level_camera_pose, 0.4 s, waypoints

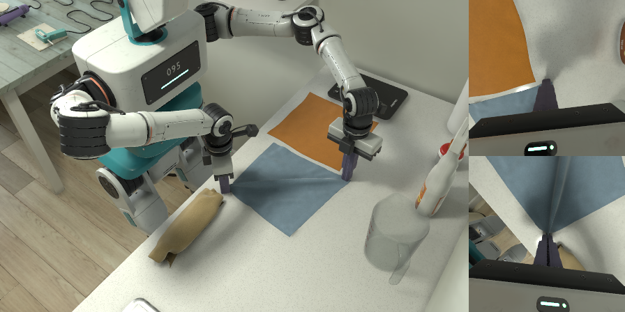R -50 910 720, 4 100 4, 14 4 -99, 3. L 286 913 759, 3 100 -2, 73 -4 -69, 0. Base. Camera 1837, -2 74 68, 100 3 0
R488727430504600504514504401003 L572728440503600498573496431000 B500500500

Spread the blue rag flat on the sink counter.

R487728430503600505514504401013
